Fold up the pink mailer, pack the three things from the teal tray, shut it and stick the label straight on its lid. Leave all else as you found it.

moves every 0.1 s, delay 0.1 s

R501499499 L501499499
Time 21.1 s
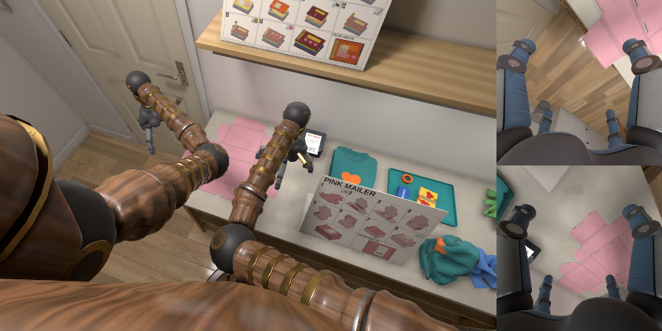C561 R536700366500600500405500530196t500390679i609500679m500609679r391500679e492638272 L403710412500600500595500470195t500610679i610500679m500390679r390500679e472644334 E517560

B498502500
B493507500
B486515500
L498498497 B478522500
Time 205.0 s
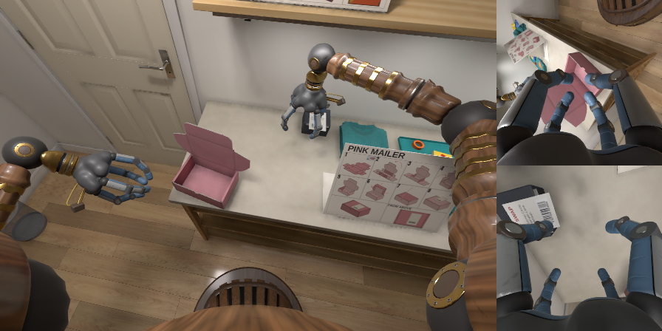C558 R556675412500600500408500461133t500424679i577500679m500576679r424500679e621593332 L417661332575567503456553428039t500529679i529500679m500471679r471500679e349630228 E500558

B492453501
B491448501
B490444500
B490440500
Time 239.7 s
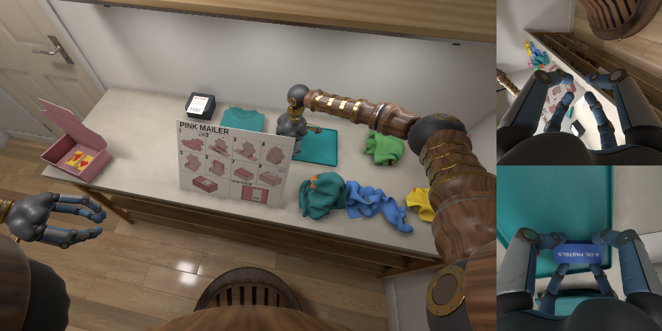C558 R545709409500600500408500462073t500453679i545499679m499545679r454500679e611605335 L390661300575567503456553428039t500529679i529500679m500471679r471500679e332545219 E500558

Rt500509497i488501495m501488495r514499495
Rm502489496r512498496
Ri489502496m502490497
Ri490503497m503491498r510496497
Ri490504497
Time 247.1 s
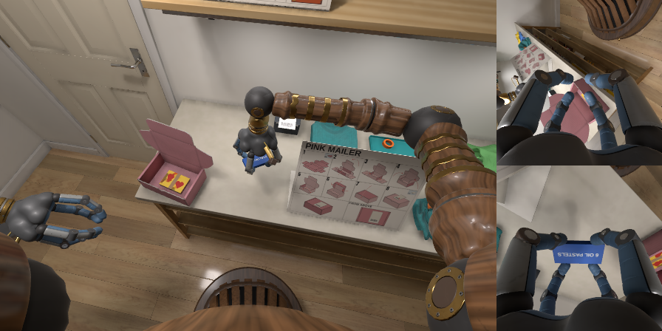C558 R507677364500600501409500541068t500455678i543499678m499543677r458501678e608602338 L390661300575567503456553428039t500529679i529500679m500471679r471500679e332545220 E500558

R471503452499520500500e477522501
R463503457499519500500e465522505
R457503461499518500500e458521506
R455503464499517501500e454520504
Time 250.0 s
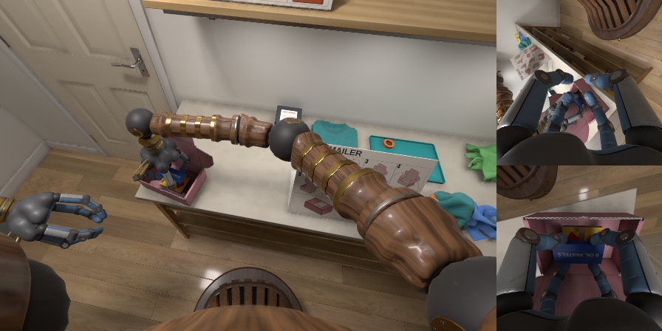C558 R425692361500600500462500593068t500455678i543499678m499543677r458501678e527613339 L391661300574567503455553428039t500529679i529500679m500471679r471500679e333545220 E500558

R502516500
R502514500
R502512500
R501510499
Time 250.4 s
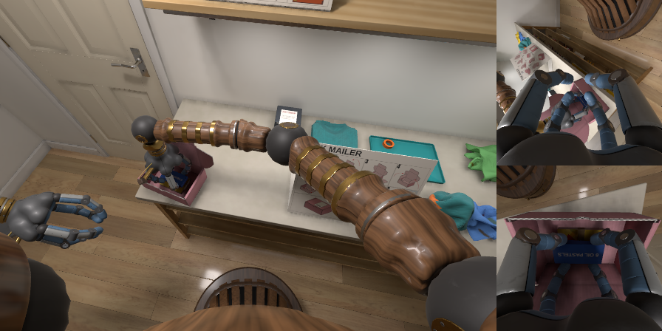C558 R425700362500600500462500593068t500455678i543499678m499543677r458501678e526616337 L391661300574567503455553428039t500529679i529500679m500471679r471500679e333545220 E500558

R501508499
R501508499
hold
R501500499
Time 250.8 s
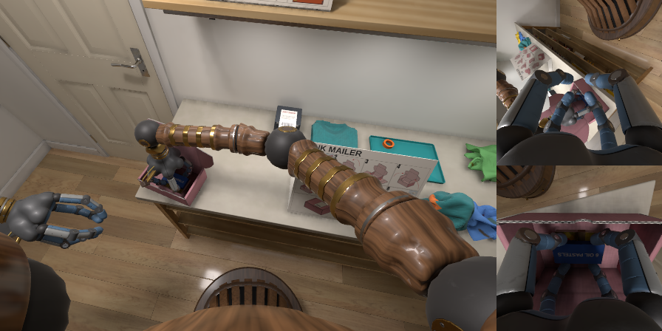C558 R425705362500600500462500593068t500455678i543499678m499543677r458501678e525618336 L391661300575567503456553428039t500529679i529500679m500471679r471500679e333545220 E500558

hold
hold
Rt500506498i492504497m504493498r508496497
Rt500502499i497502499m502498499r503498499
Rt500499500i501500500m500501500r499500500
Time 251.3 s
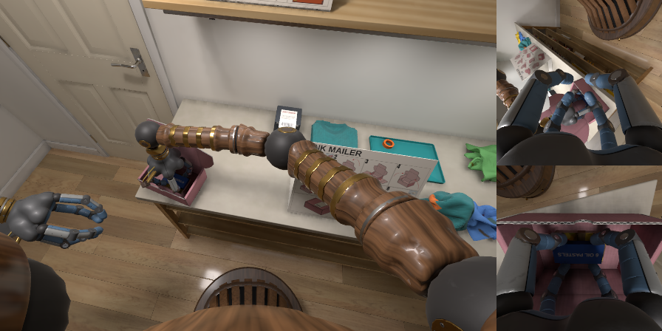C558 R425705362500600500462500593068t500455678i543499678m498543677r457501678e525618336 L391661300575567503456553428039t500529679i529500679m500471679r471500679e333545220 E500558

Rt500499500i501500500m500501500r499499500
Rt500498500i502501500m501502500r498499500
Rt500497500i503501500m501502500r498499500
Rt500496500i504501500m501504500r496499500
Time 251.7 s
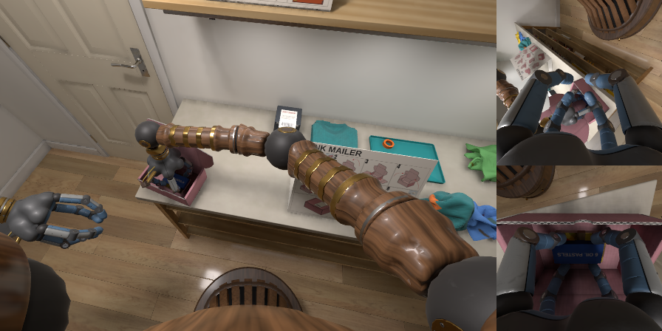C558 R425705362500600500462500593073t500453678i545498678m498545678r455502678e525618336 L391661300575567503456553428039t500529679i529500679m500471679r471500679e333545220 E500558

Rr497499500
Rt500499500i503500500r496499500
Rt500499500i503501500m501503500r496499500
Rt500499501i503501501m501503501
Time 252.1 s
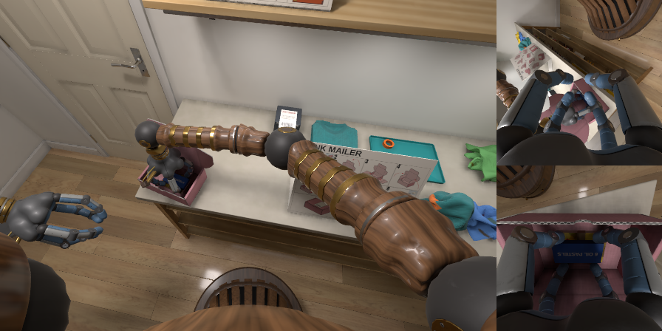C558 R425705362500600500462500593080t500450678i549499678m499549678r451501678e525618336 L391661300575567503456553428039t500529679i529500679m500471679r471500679e333545220 E500558

hold
Rr499500501
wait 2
R501489498
R501478498
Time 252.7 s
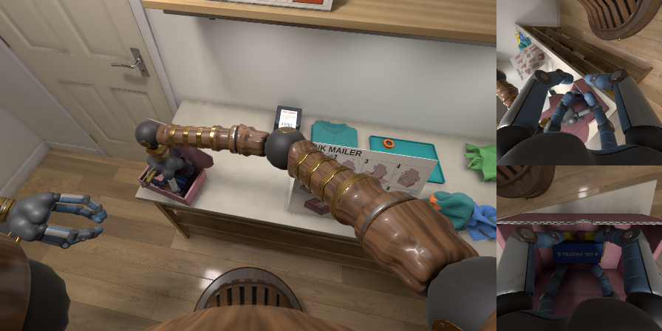C558 R425705362500600500462500593083t500449679i552500679m500551679r448500679e525618336 L391661300575567503456553428039t500529679i529500679m500471679r471500679e333545220 E500558

R501473498
R502472496t500503500i497500500m500498500r504500500e500488507
R508472488t500505500i495500500m500495500r506500500e508490508
R516472481t500505500i495500500r506500500
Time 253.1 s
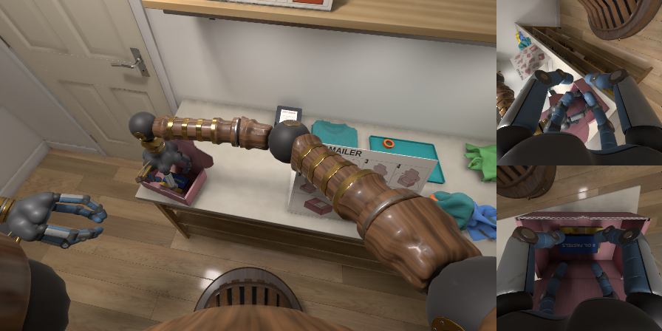C558 R425693361500600501462499593081t500450679i550500679m500550679r450500679e527614338 L391661300575567503456553428039t500529679i529500679m500471679r471500679e333545220 E500558

R525475475t500505500i495500500m500495500r506500500
R532478472499498499500t500504500i495500500m500496500
R541486470499495499500t500502499i497500499r504500499e536507504
R548493469499493499500t500506498i491500497m500491498r510500497e542509502
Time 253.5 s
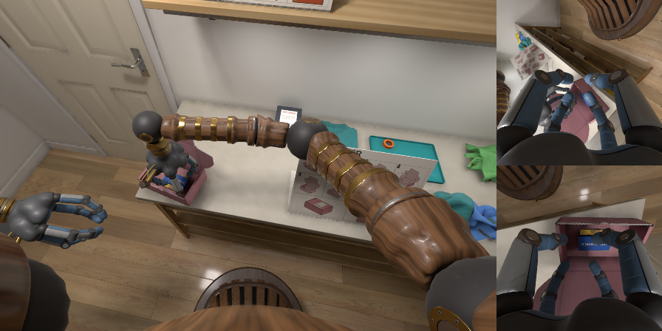C558 R437683350499600501460499592069t500457679i544500679m500545679r457500679e539615341 L391661300575567503456553428039t500529679i529500679m500471679r471500679e333545220 E500558

R551497468499493499500t500501500i499500500m500499500r502500500e544511499
R551497468499493499500t500503500i495500499m500496499r505500499e543511497
R552497470499491499500t500498501i503500501m500503501r495500501e544508496
R553497475499490499500t500498501i503500501e545504495
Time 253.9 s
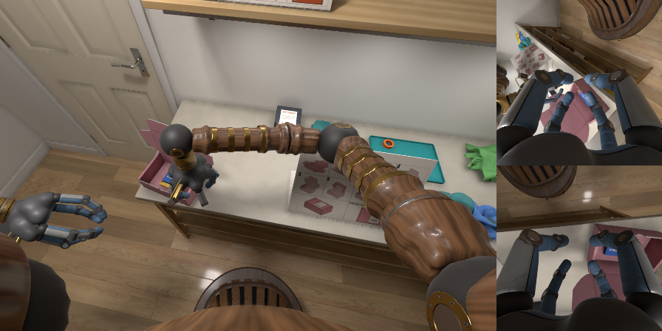C558 R458681337499600501450498587061t500460678i539500678m500540678r462500678e560620341 L391661300575567503456553428039t500529679i529500679m500471679r471500679e332545220 E500558

R554497492499487499500e548497496
R555497510499484498500e550489498
R553497524499482498500e549482499
R549496532499481499500e546478499
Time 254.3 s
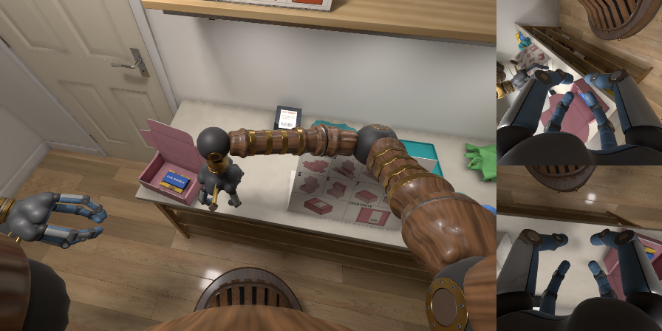C558 R481680336499600501433499574066t500457679i543500679m500543679r457500679e583619339 L390661301575567503456553428039t500529679i529500679m500471679r471500679e332545220 E500558

R548496535499480499500
R545496537499480499500
R539496542500479499500
R531496548500478499500e519474503
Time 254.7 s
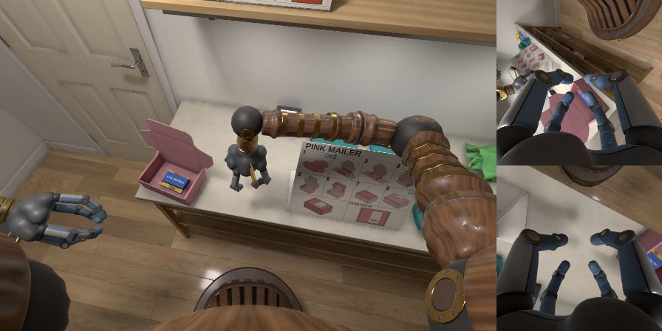C558 R501678352499600500413500550066t500457679i543500679m500543679r457500679e603610337 L390661300575567503456553428039t500529679i529500679m500471679r471500679e332545220 E500558

R522496553500476500500e507474508
R515496556500476500500e499477510
R512496556501476500500e493480511
R513496556501475500500e491482510
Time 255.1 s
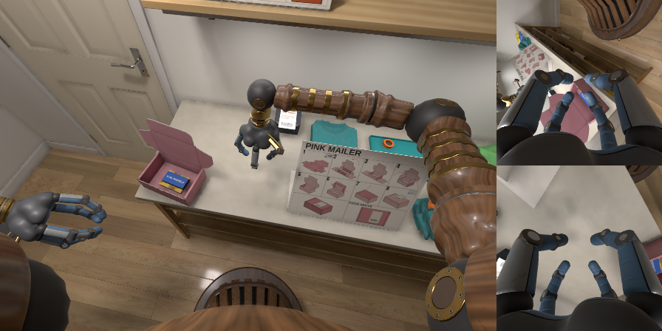C558 R509677376500600499401500516066t500457679i543500679m500543679r457500679e608599340 L390661300575567503456553428039t500529679i529500679m500471679r471500679e332545220 E500558

R517496554501475500500e491484509
R523497549501477500500e494486507
R534497538502480500500e507490500
R543497524502483500500e519493493
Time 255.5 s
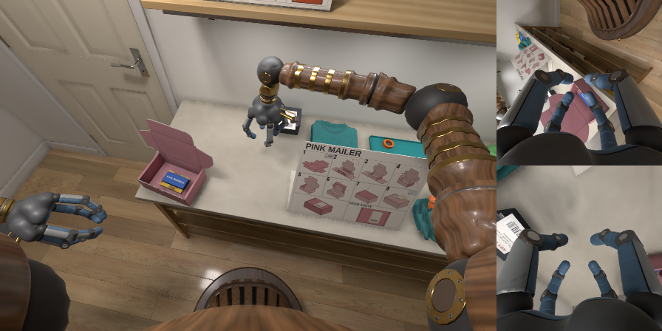C558 R518676399500600499402500480066t500457679i543500679m500543679r457500679e605591343 L390661300575567503456553428039t500529679i529500679m500471679r471500679e332545219 E500558

R550498513501487500500e527494488
R551499506501490500500e529496485
R551499503501491500500e529496484
R551499503500491500500e527496484
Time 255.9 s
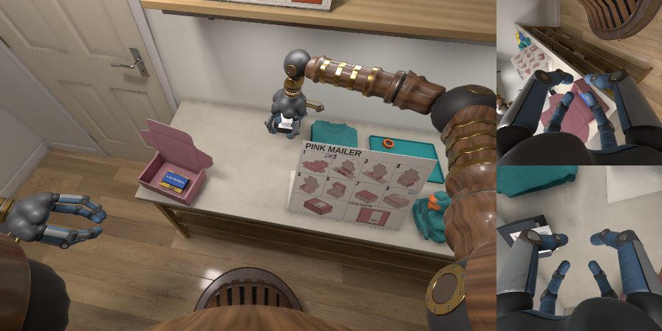C558 R539675405500600500408500461066t500457679i543500679m500543679r457500679e616589338 L390661300574567503456553428039t500529679i529500679m500471679r471500679e332545219 E500558

R548499503500491500500e524495485
R544499503500492500500
R535499502500494500500
R524499501500496500500
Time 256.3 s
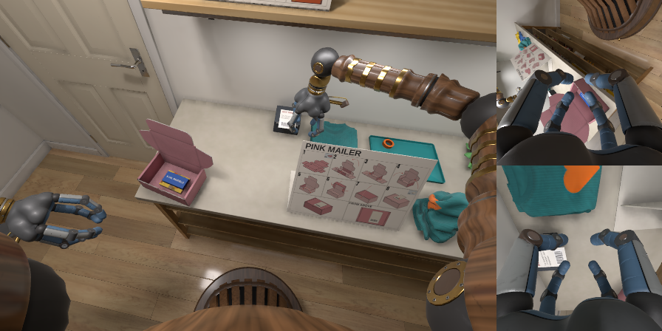C558 R559675407499600500414499449066t500457679i543500679m500543679r457500679e628586331 L390661300575567503456553428039t500529679i529500679m500471679r471500679e332545219 E500558

R512499500
hold
R500500499500500499500
hold
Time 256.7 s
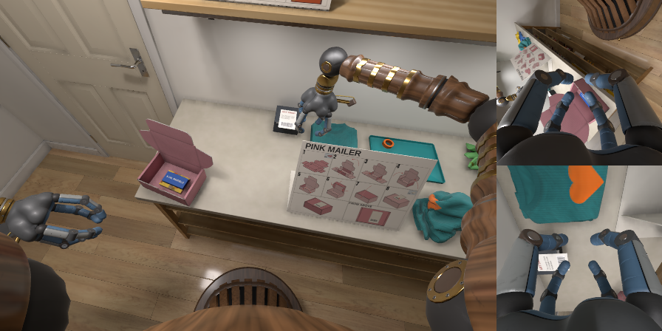C558 R563675407499600500415499447066t500457679i543500679m500543679r457500679e631586329 L390661300575567503456553428039t500529679i529500679m500471679r471500679e332545220 E500558

hold
B499495500
B497486500
B494475500
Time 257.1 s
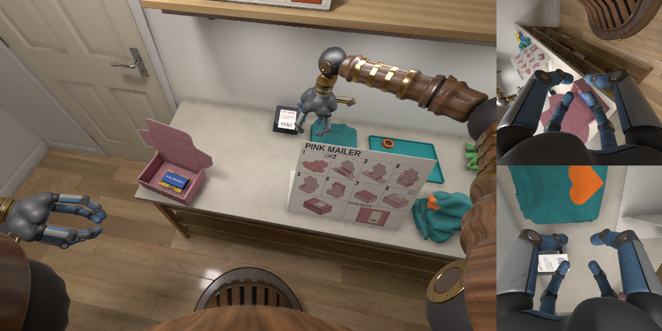C558 R564675407500600500415500447066t500457679i543500679m500543679r457500679e631586329 L390661300575566503456553428039t500529679i529500679m500471679r471500679e332545219 E500558

B492465500
B490457500
B489450499
B488444499
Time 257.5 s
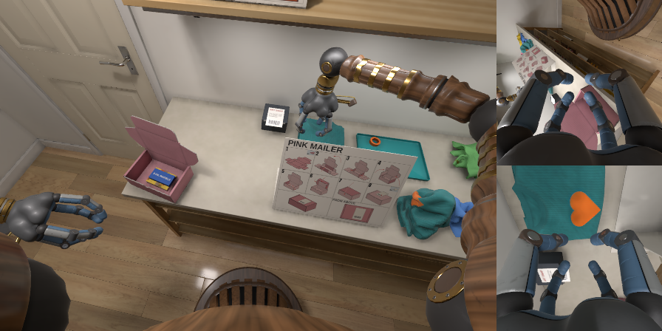C558 R564675407500600500415500447066t500457679i543500679m500543679r457500679e629586329 L391661300574567503455553428039t500529679i529500679m500471679r471500679e330545220 E500558

B487440500
B486437500
B485435499
B485435499
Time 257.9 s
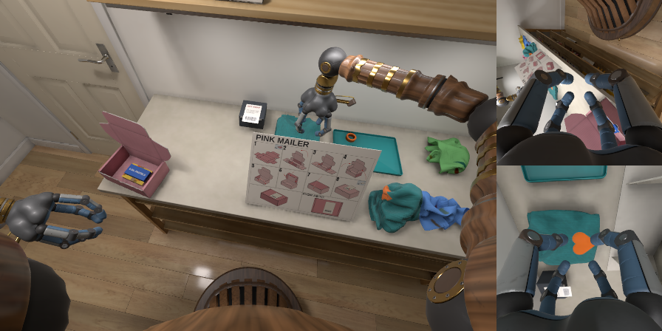C558 R564675407500600500415500447066t500457679i543500679m500543679r457500679e627586329 L390661300575567503456553428039t500529679i529500679m500471679r471500679e328545220 E500558

B486437499
B487440499
B488445500
B489452500
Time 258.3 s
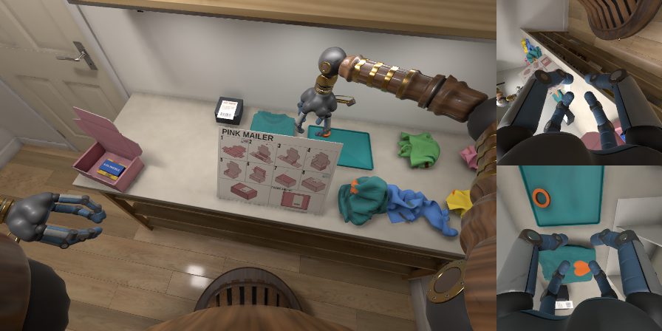C558 R563675407500600500415500447066t500457679i543500679m500543679r457500679e626586330 L389661300574567503455553428039t500529679i529500679m500471679r471500679e328545220 E500558

B491460500
B493468499
B495477500
B497487500
